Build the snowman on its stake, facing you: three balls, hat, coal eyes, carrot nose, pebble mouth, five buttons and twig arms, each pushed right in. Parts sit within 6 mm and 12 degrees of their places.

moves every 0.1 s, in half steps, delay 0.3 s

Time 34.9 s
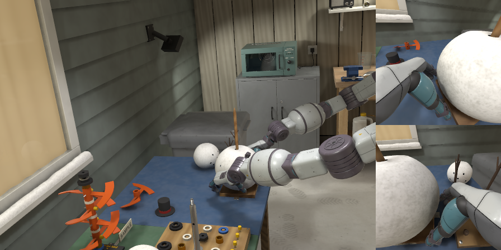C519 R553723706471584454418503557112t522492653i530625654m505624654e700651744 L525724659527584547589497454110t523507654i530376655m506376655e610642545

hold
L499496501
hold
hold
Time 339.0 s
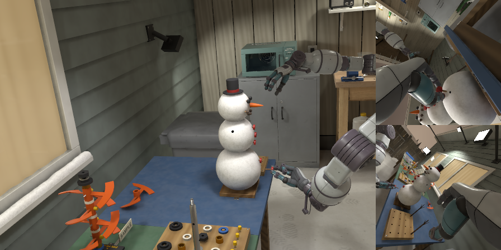C519 R605641784446583483445450433078t521509653i530607654m506607654e756627815 L579710670410463522470517406008t522461653i524423655m509444579e627644560

hold
hold
hold
hold
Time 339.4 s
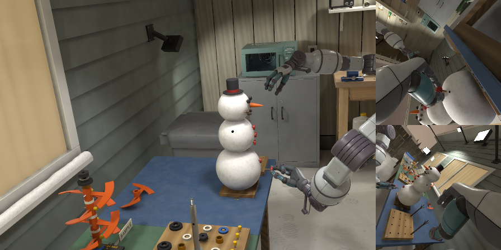C519 R605641784446583483445450433078t521509653i530607654m506607654e756627814 L579710670410463522470518406008t522462653i523422655m509445582e627644560

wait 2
L499500501
L494500503
L490500502500502500500
L487498502501504501500
L487498502500504503500
L487500505
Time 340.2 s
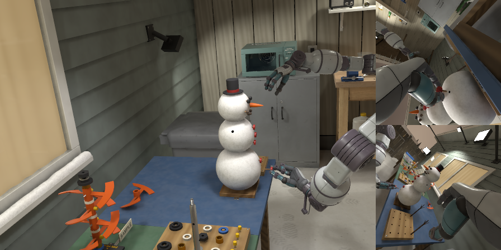C519 R605641784446583483445450433078t521509653i530607654m506607654e756627814 L578710670410463522470518406008t522462653i523422655m509445582e627644561

L487500505e493494510
L489500503
L489498503
L489500503
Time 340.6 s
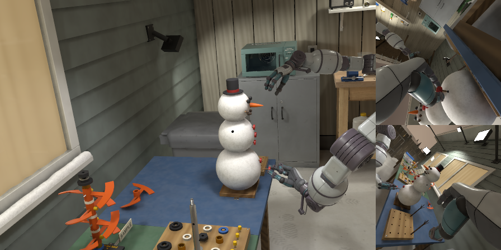C519 R605641784446583483445450433078t521509653i530607654m506607654e756627814 L576710671411462524468517407008t522462653i523422655m509445582e626644562

L487500505
L492500503
hold
hold
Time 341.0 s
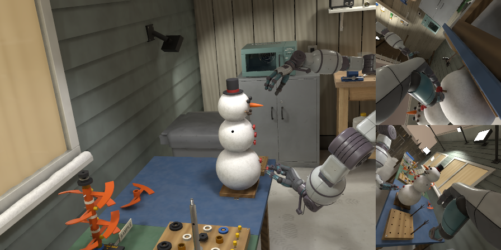C519 R605641784446583483445450433078t521509653i530607654m506607654e756627814 L574710672411462524468517407008t522462653i523422655m509445582e626643563

L493500502
L486500503
L483500506t500495499i501506499m500500501
L483500506t500496499i501505499
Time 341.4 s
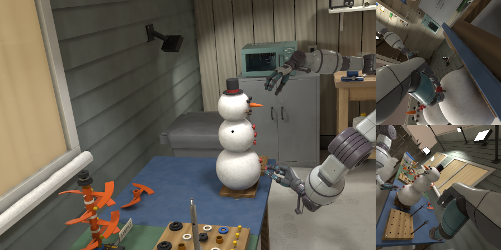C519 R605641784446583483445450433078t521509653i530607654m506607654e756627814 L573710672411462524468517407008t522462653i523422655m509445582e625643564

Lt500499500i500502500
L496502502t501500500i500499500m500500499
Lt500501500m500500499
Li500499500
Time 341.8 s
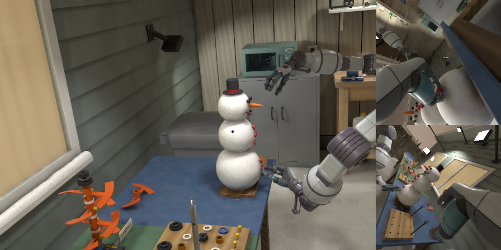C519 R605641784446583483445450433078t521509653i530607654m506607654e756627814 L570710673411462524468517407008t522462653i524422656m509445583e625643565

Lt500501500i500499500
Lt500503500i499497500
Lt500506500i499493499m500500503
Lt499505500m500499504
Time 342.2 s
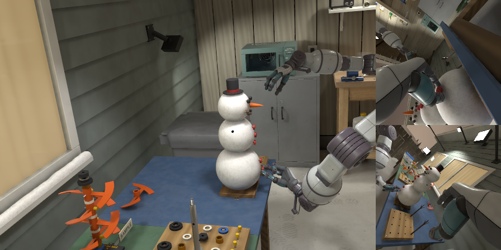C519 R605641784446583483445450433078t521509653i530607654m506607654e756627814 L570710673411462524468517407010t522463653i523421656m509445582e625644565

Lt500502500i500497499m500499505
Lm500499505
Lt499500500i500501500m500500503
Lm500500503
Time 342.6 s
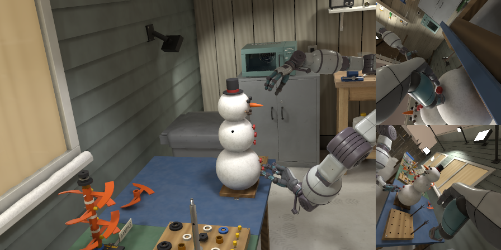C519 R605641784446583483445450433078t521509653i530607654m506607654e756627814 L569710673411462524468517407018t522468653i523414655m509445586e625644565

Li500501500m500500502
L500502500m500500502
Lm500500502
L504502498
L517500494m500501502
L531502488
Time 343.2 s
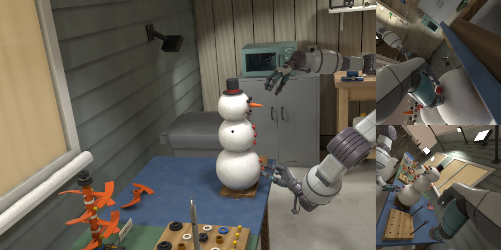C519 R605641784446583483445450433078t521509653i530607654m506607654e756627814 L569710673411462524468517407018t521468653i523415655m509445591e625644565

L523502475
L506504467
L491504466e512504473
L488506475e515508476
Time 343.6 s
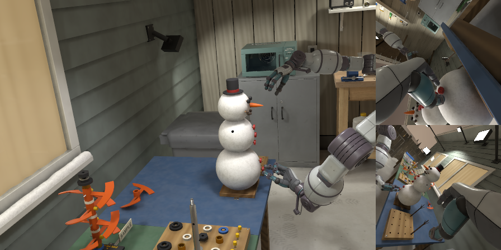C519 R605641784446583483445450433078t521509653i530607654m506607654e756627814 L573711671411462524468517407017t521468653i523416655m509446593e626644562

L485504486
L483498498
L487498505
L494500503
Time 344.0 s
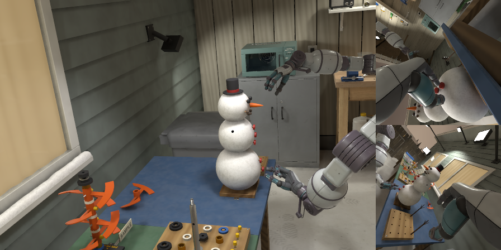C519 R605641783446583483445450433078t521509653i530607654m506607654e756627814 L572712666411462524468517407017t521468653i523416655m509446593e628645558

hold
hold
hold
hold
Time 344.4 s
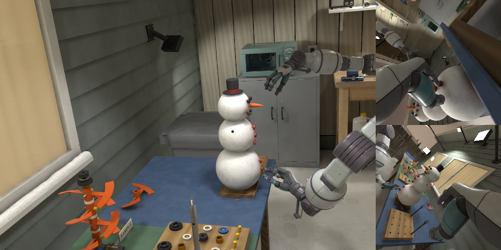C519 R605641784446583483445450433078t521509653i530607654m506607654e756627814 L570711666411462524468517407017t521468653i523416655m509446593e628645559

hold
hold
Rt500499500i499502500m500498500
Rt500494501i497508501m500484495
Rt500486501i494511501m501462476
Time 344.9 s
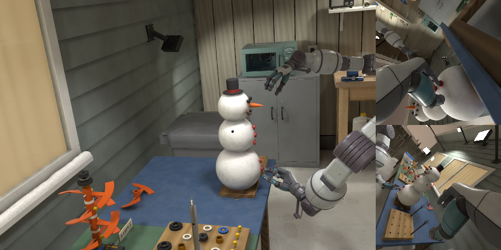C519 R605641784446583483445450433078t521509653i530607654m506607654e756627814 L570711666411462524468517407017t521468653i523416655m509446593e628645559

Rt501484500i493517499m502452450
Rt501484498i495511499m502465447
Ri497510498
hold
Rm501499495
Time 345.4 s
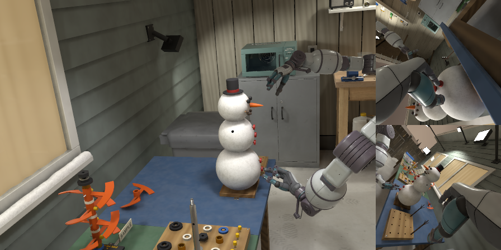C519 R605641784446583483445450433078t521494654i524623655m507562619e756627814 L570711666411462524468517407017t521468653i523416655m509446593e628645559

hold
L501500501t500498500
L520498505500500497500t500497500i500503500
L547492511498500496500t500496499m500500499
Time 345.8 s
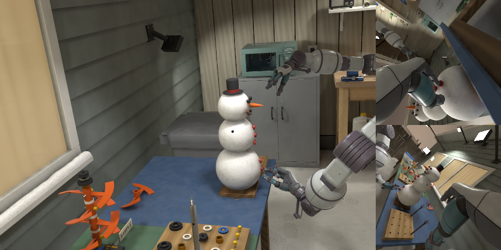C519 R605641784446583483445450433084t522487652i522628653m509554593e756627814 L570711666411462524468517407017t521468653i523416655m509446593e628645559

L552482541497502492500t500499500i500499500m499500500
L538472580494502486500i500499500e486488517
L522464608492502482500t500497499i500503499m500500499e476484537
L517466616492502479500t501500500i500502500m501500500e474486545
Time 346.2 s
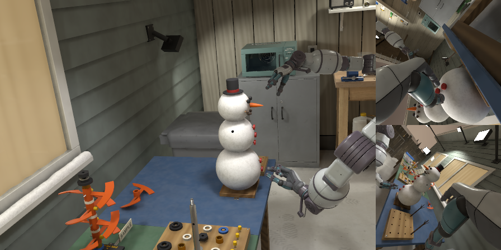C519 R605641783446583483445450433084t522487652i522628653m509554593e756627814 L577710669410465524468517407013t521465653i523418655m509446592e629645556

L517468616492502479500t500497500m501500500e476490549
L517464613494502480500t500495499i500503499m500500498e476490554
L517462613492502482500t500502500i500499500m499500499e478490559
L517464613492502482500t500503500i500500501m499500501e479490563
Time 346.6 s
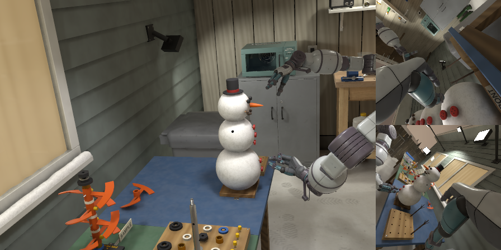C519 R605641784446583483445450433084t522487652i522628653m509554593e756627815 L581704691406478526470517406012t522464653i523419654m509446592e624642565

L517464613492502479500t500504501i500498501e479488569
L517466613492502479500e479486574
L515466613492502479500e481484578
L510466614492502479500e481480584
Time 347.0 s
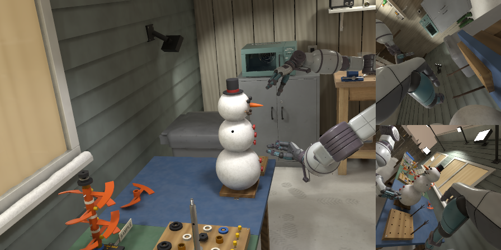C519 R605640783446583483445450433084t522487652i522628653m509554593e756627814 L584697714404492528471516406013t521465653i523418655m508446593e620640578

L500470613492502479500e483476588
L486476614492502476500e483470591
L461488606491502475500e485466585
L435500592489502473500e490464578
